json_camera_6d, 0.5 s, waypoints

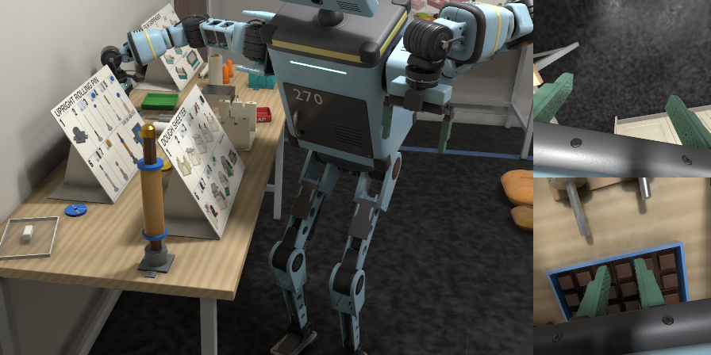R -485 -220 2251, 18 89 43, -14 45 -88, 30. L 302 -78 1323, -3 89 45, 84 26 -47, 110. Base. Camera 887, 3 -89 -45
{"right": {"position": [-0.485, -0.220, 2.251], "rotation": [0.974, -0.098, -0.207, -0.141, 0.452, -0.881], "gripper": 0.030}, "left": {"position": [0.302, -0.078, 1.323], "rotation": [0.539, -0.370, 0.757, 0.842, 0.264, -0.470], "gripper": 0.110}, "base": [0.000, 0.000, 0.000]}

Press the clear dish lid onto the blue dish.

{"right": {"position": [-0.484, -0.242, 2.241], "rotation": [0.973, -0.098, -0.207, -0.142, 0.452, -0.881], "gripper": 0.030}, "left": {"position": [0.302, -0.079, 1.323], "rotation": [0.539, -0.370, 0.757, 0.842, 0.264, -0.470], "gripper": 0.110}, "base": [0.000, 0.000, 0.000]}
